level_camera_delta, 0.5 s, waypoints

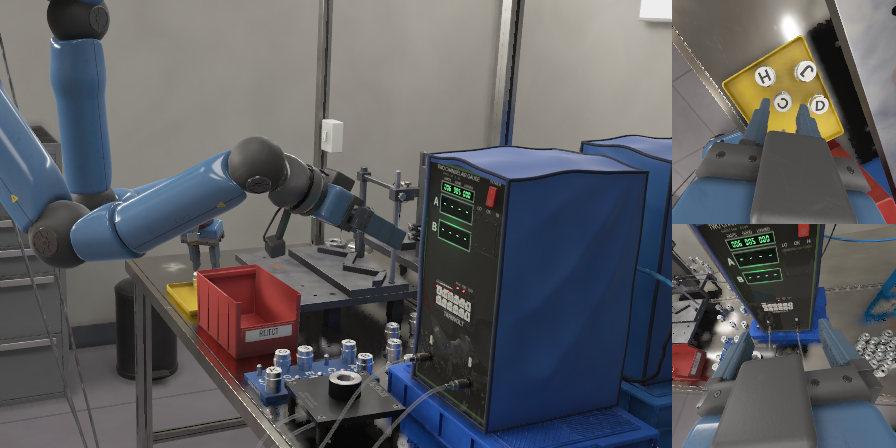R 67 309 1215, 73 49 49, 56 0 -83, 94. L -294 623 2028, 7 95 30, 97 0 -23, 39. Base. Camera 707, 1 24 97, 100 -4 0

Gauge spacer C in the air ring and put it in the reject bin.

R500500500 L500535503500499500500 B500500500
